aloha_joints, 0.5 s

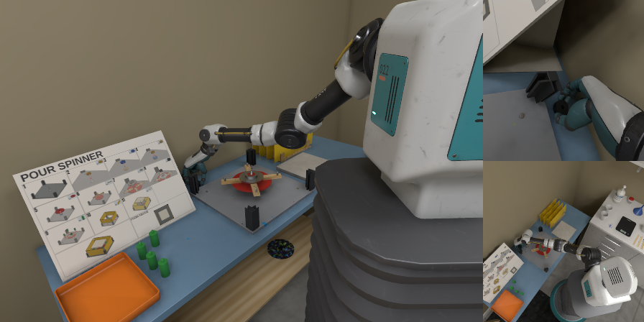R joints 26 37 52 49 -51 -29, 501 -559 19, 0 1 -100, 100 1 0, 28, tips 15 26 124, 24 67 125, 6 70 125, -10 40 58, -21 40 53. Torso joints 442. Base. Camera 265 404 573, 5 -90 -44, -100 -2 -5
[0.456, 0.646, 0.910, 0.864, -0.889, -0.504, 0.29, 0.015, 0.026, 0.124, 0.024, 0.067, 0.125, 0.006, 0.070, 0.125, -0.010, 0.040, 0.058, -0.021, 0.040, 0.053, 0.442, 0.000, 0.000, 0.000]

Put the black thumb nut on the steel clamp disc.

[0.461, 0.647, 0.905, 0.865, -0.891, -0.508, 0.13, 0.017, 0.042, 0.119, 0.023, 0.060, 0.123, 0.006, 0.062, 0.123, -0.011, 0.043, 0.056, -0.022, 0.041, 0.051, 0.442, 0.000, 0.000, 0.000]
